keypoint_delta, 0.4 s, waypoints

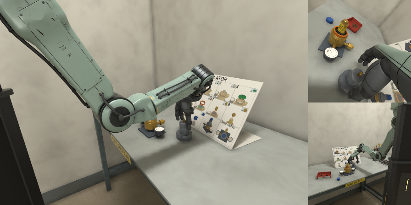R 120 351 766, 0 100 0, -22 0 98, 90, tips 19 4 149, 30 113 150, 8 113 150, -13 48 80. Base. Camera 1235, -2 31 95, 100 6 0

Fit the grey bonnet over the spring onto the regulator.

R499529499496500527507499476t500510500i500483500m500482500r500500499 B500500500
